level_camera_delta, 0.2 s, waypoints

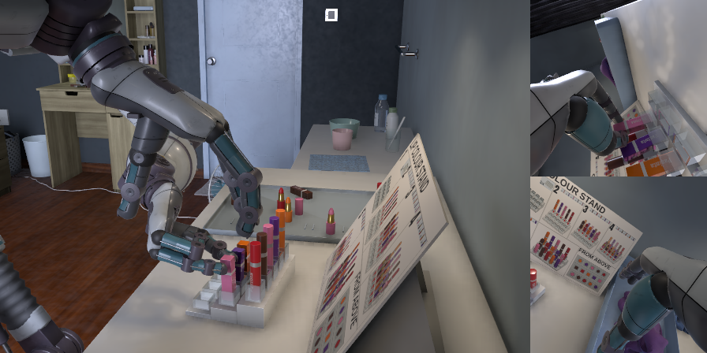R -88 209 550, 0 100 0, 97 0 -23, 119, tips 21 -14 152, 30 130 154, 6 130 155. L -70 370 747, 89 30 -34, 35 4 94, 4, tips 22 -41 153, 24 -75 155, 9 -56 79. Base. Camera 462, 0 30 96, 100 0 0

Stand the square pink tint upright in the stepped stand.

R500500500500500500500t500500500i500500500 L500504501500500501496t501494498i501505499m500501500 B500500500
